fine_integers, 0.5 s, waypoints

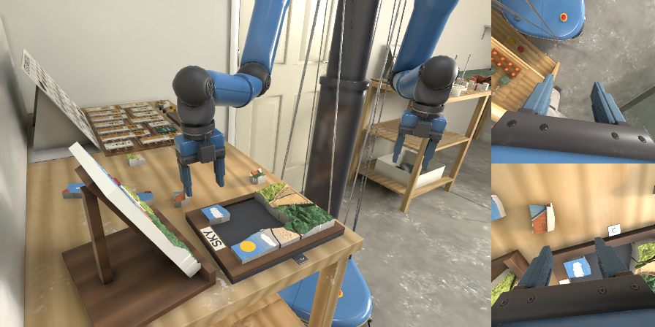R 547 -192 64, -7 5 -100, -79 61 8, 66. L 219 236 91, 0 0 -100, 0 100 0, 60. Base. Camera 1062 122 416, -83 -35 -44, -41 91 5
54747,-19203,6396,13715,-27779,-1147,6648,21896,23561,9125,-78,-31411,40,5975,0,0,0

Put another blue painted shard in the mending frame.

59423,-33380,5455,12533,-28801,-6,6648,21890,23557,9124,-78,-31409,34,5975,-6,10,2
